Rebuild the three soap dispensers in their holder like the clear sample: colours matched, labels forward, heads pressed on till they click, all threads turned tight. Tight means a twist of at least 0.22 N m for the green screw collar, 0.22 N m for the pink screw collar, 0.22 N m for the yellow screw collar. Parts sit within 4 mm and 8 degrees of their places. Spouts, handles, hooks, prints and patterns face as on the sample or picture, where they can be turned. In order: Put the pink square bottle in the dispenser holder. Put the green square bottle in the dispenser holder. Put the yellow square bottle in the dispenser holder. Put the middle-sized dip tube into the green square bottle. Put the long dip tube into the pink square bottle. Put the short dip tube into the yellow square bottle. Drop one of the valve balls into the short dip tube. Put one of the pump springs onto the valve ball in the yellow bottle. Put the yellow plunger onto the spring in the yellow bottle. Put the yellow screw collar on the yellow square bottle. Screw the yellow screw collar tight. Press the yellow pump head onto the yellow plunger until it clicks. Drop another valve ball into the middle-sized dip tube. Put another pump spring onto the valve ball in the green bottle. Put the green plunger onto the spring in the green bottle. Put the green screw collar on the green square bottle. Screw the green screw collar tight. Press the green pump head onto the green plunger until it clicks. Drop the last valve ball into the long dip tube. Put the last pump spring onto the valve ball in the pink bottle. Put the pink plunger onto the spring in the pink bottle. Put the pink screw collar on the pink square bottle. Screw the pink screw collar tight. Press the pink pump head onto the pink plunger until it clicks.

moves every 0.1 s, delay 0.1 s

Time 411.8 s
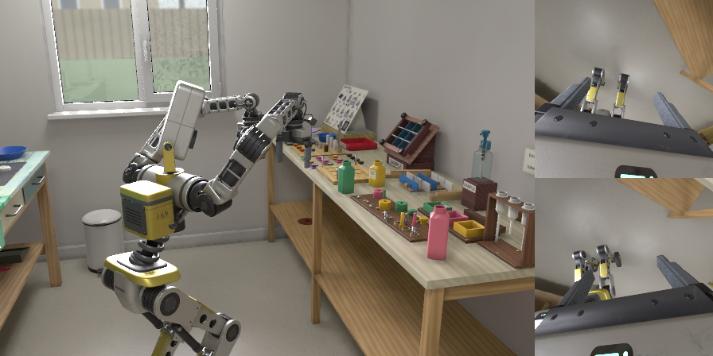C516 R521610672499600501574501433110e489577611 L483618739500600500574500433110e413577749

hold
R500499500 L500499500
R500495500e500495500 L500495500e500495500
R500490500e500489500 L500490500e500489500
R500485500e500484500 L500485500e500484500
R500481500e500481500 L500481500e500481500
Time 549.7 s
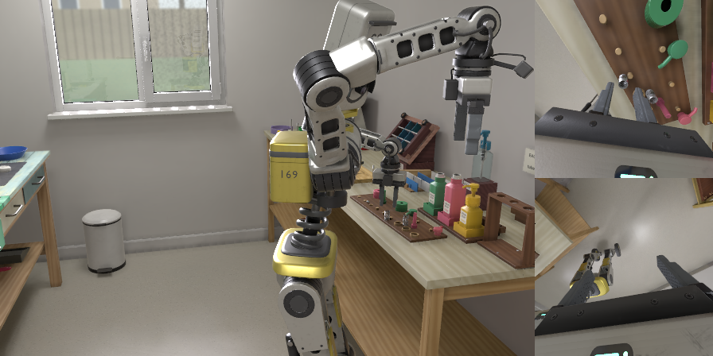C516 R590551480500600501481501402110e522519476 L607652680500600500591500459035e543580707

L500500500500501500500
hold
hold
L499509501
L499517501
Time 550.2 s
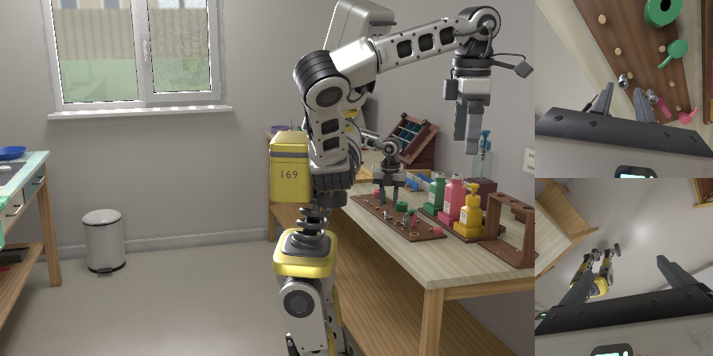C516 R590551480500600501481501402110e522519476 L607652680500600500591500458035e543580707

L499518501
L500514500
L500507500
L500502500
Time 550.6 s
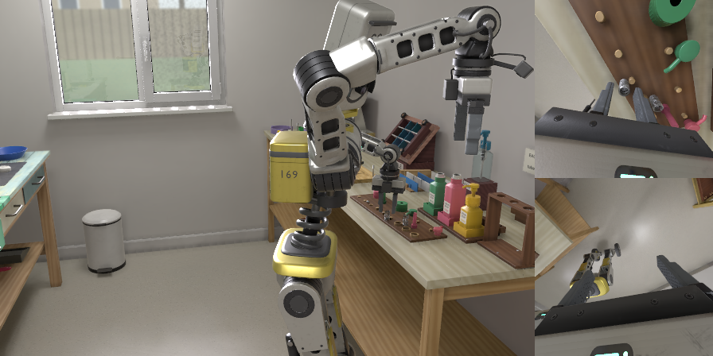C516 R590551481500600501481501402110e522519476 L607659680500600500591500458035e545579707

hold
hold
L500500500500500500481
hold
hold
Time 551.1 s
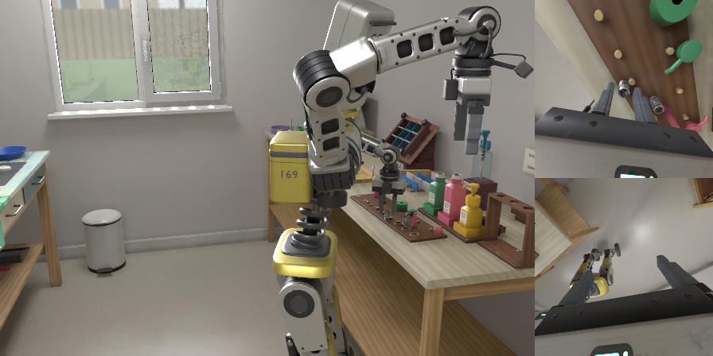C516 R590551480500600501481501402110e522519476 L607659680500600500591500458019e545579707

hold
hold
L500500500500500500497
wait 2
L500491500e495503499
L502480501e492503499
L512470504e500503500
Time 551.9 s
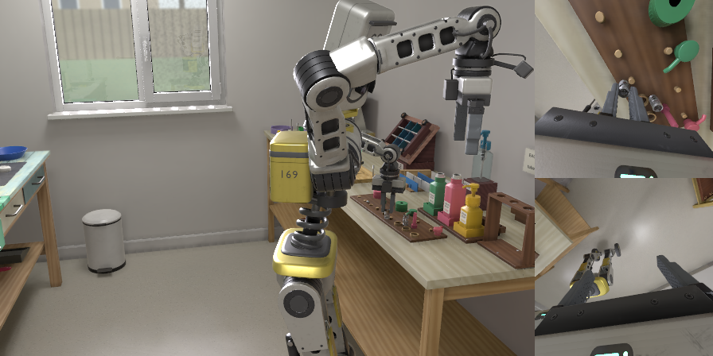C516 R590551481500600501481501402110e522519476 L607657680500600500591500458019e544579707

L522464507e512503501
L530463510
L534466512
L537468512
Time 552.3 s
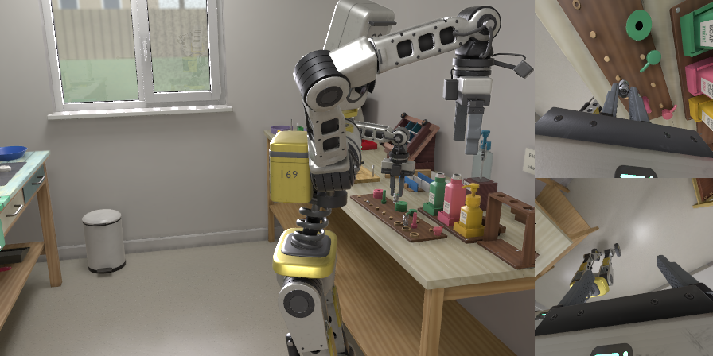C516 R590551481500600501481501402110e522519476 L617642684500600500591500458019e548580708

L539470513
L540471513
L540472514
L541473514500500500500
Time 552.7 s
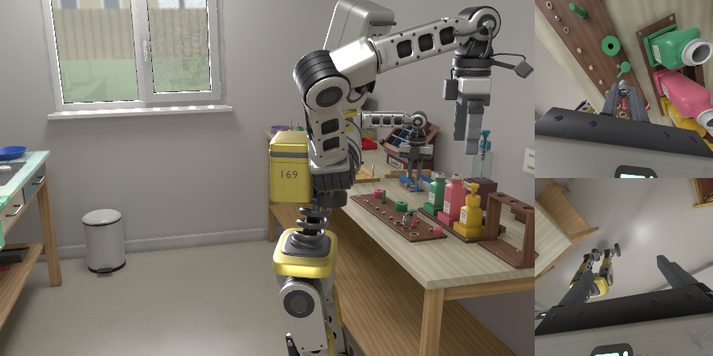C516 R590551481500600501481501402110e522519476 L634628689500600500591500458019e562577708

L541475514
L541478514
L540481514
L531489511
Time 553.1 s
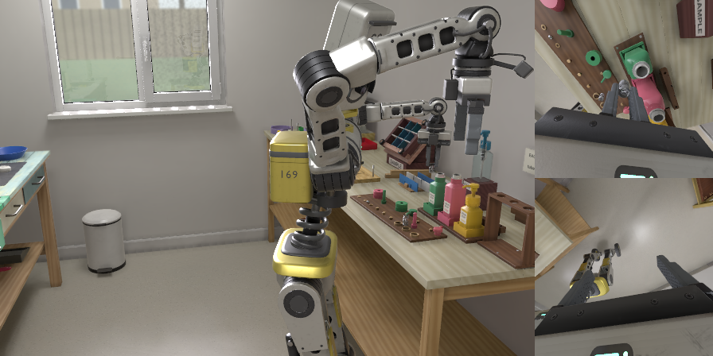C516 R590551480500600501481501402110e522519476 L652618695499600500591500458019e579572704

L520498508
L509501505
L503501502
hold
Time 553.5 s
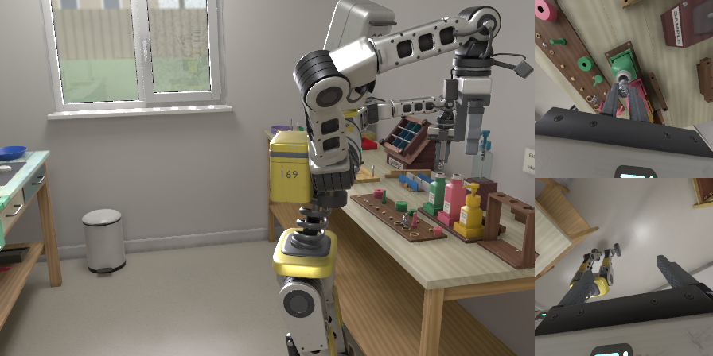C516 R590551481500600501481501402110e522519476 L659616698500600500591500458019e588570701

hold
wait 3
L499507500
L499515500
L499518500
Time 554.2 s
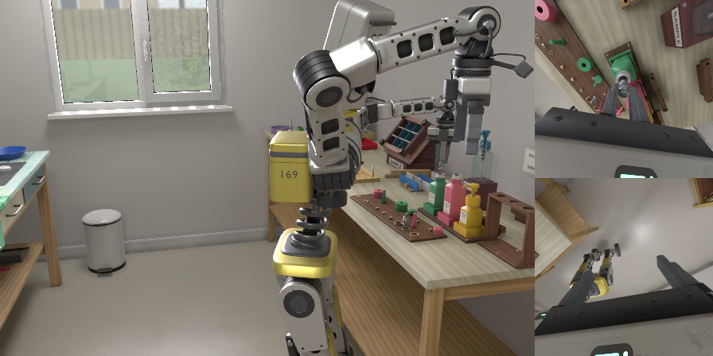C516 R590551480500600501481501402110e522519476 L659617698500600500591500458019e588570701

L500517500
L500515500
L500513500
L500508500
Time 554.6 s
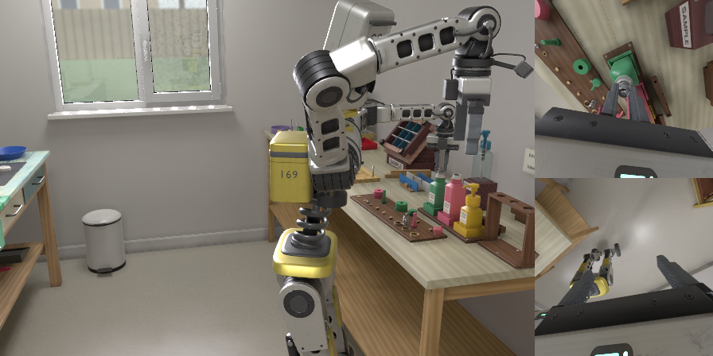C516 R590551480500600501481501402110e522519476 L659625698500600500591500458019e587572701

hold
hold
hold
L500500499500500500512
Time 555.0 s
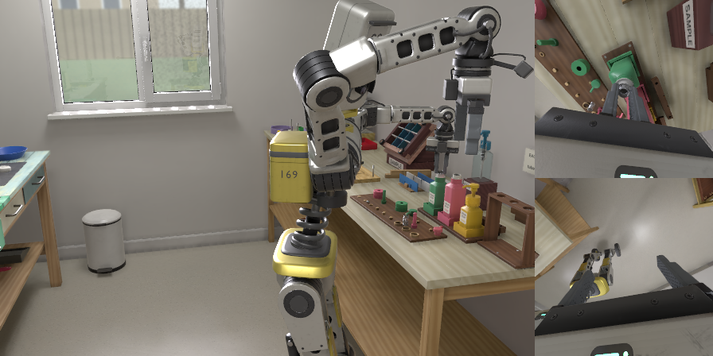C516 R590551480500600501481501402110e522519476 L659627698500600500591500458019e587572701

hold
L500500500
hold
L499496501
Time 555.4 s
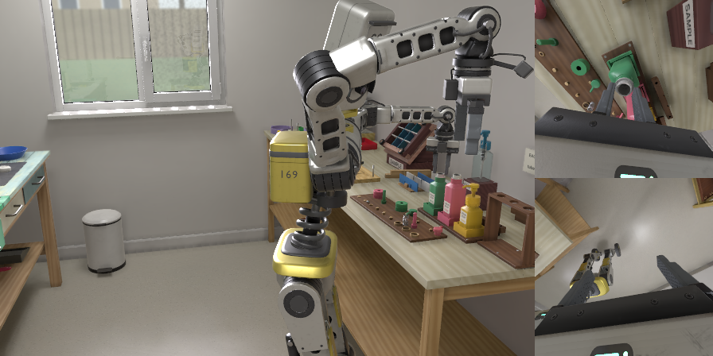C516 R590551480500600501481501402110e522519476 L659627698500600500591500458031e587572701

L497489502
L488488507
L475494515
L465503522
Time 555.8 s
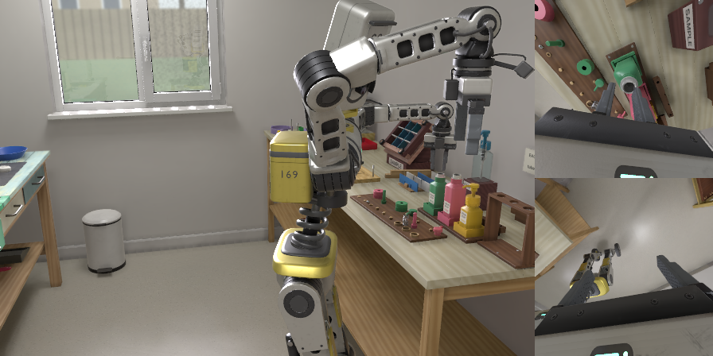C516 R590551480500600501481501402110e522519476 L655623700500600500591500458031e585572702

L461510525
L460516525
Re501500500 L460520525e460512507
L461522524e462513504
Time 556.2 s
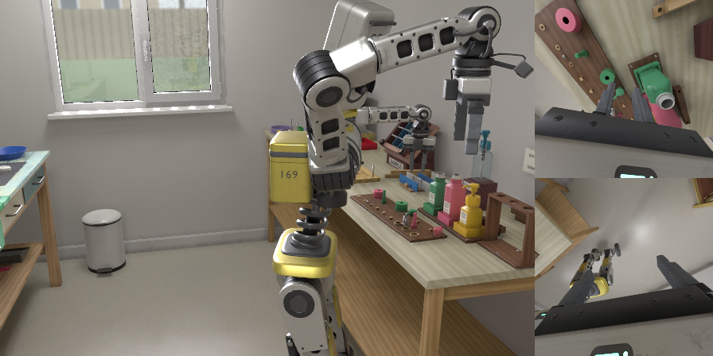C516 R590551480500600501481501402110e522519476 L639628711500600500591500458031e569575707

L462524523e465510502
L462525524e467507500
L464526523e468508498
L471525518
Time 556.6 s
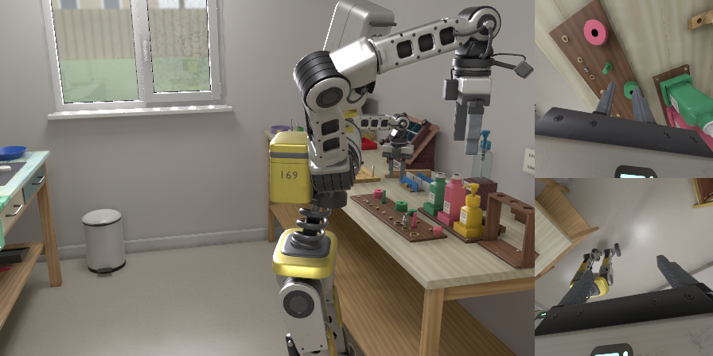C516 R590551480500600501481501402110e522519476 L622639721500600500591500458031e553579708

L480522512
L489514506
L496506502
hold
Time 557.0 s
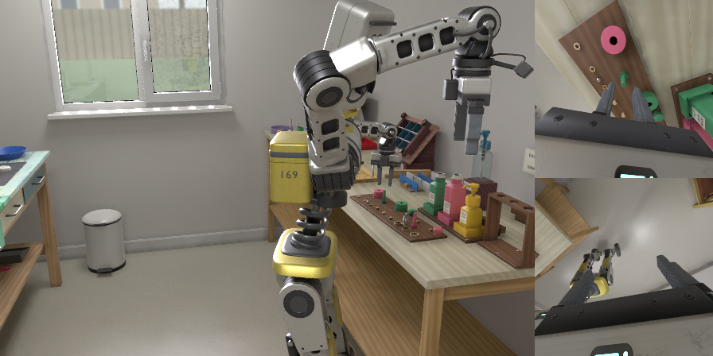C516 R590551480500600501481501402110e522519476 L614647726500600500591500458031e546581707

hold
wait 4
L501506500
L501512500
L500517500
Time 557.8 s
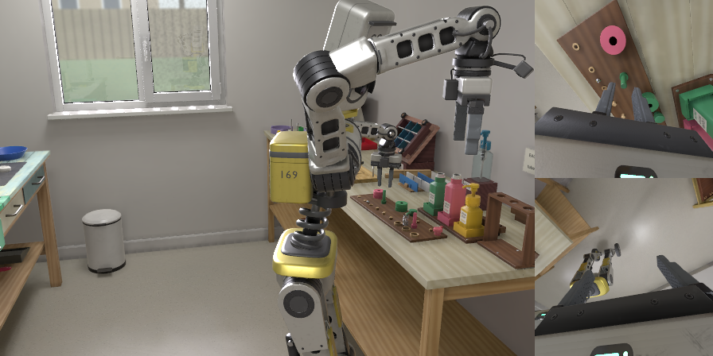C516 R590551480500600501481501402110e522519476 L615649726500600500591500458031e546581707

L500518500
L500514499
L500509500
L500504500
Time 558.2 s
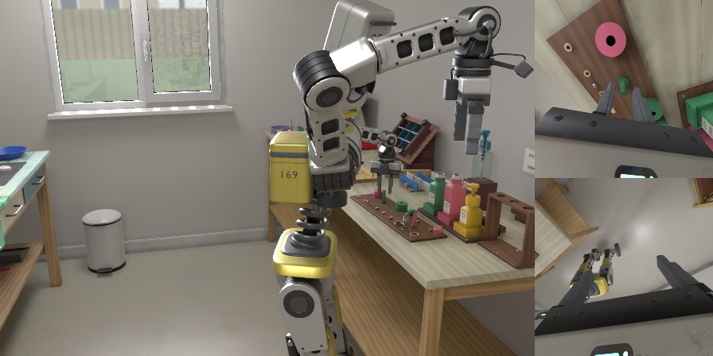C516 R590551480500600501481501402110e522519476 L615655725500600500591500458031e548580708

L500501500
hold
hold
L500500500500500500478
hold
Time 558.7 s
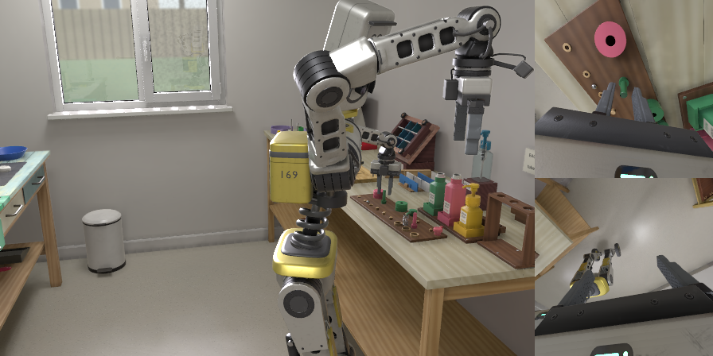C516 R590551480500600501481501402110e522519476 L615656725500600500591500458031e548580708

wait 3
L500500500500500500497
L500500500500500500497
L500500500500500500497
L500500500500500500497
L500495500500500500497
L500487500500500500497e495503499
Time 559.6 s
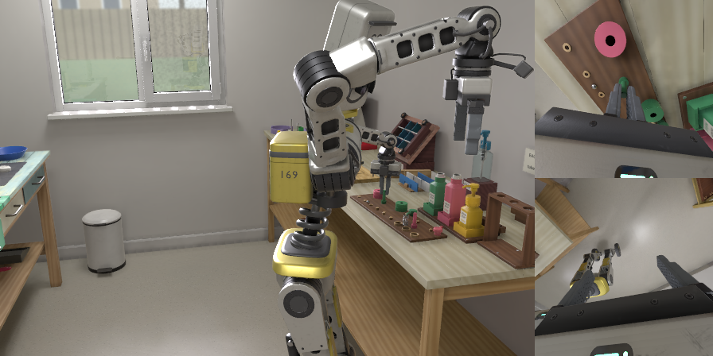C516 R590551480500600501481501402110e522519476 L615656725500600500591500458011e548580708

L505477497500500500497
L514468492500500500497
L522463486500500500497
L527464483500500500497
